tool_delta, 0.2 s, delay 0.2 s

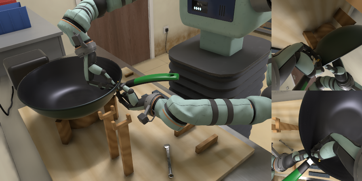R -99 380 602, 83 46 -31, -51 86 -8, 0, tips 12 34 104, 18 41 105, 3 39 105. L -83 392 603, -71 -51 49, 29 -84 -46, 5, tips 15 -26 90, 16 -49 91, 6 -37 56. Base. Camera 1397, -4 56 83, 100 7 0

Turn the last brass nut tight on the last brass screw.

R500500501500500500501t501506498i500497499m500500500 L501502500487512428501t500499500i500498500m500500500 B500500500
